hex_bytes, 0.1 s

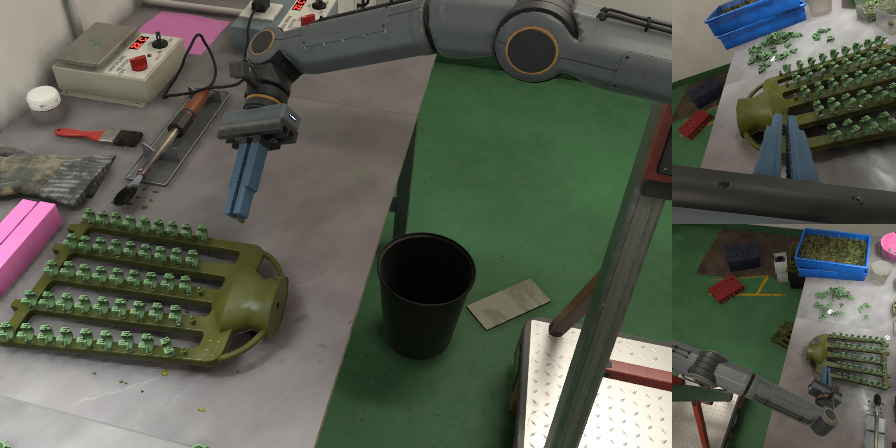R -149 667 726, -19 46 -87, -83 40 39, 6. Camera 770, 0 69 72, 100 0 0

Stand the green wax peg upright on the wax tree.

7F980A86B79992C74AF22
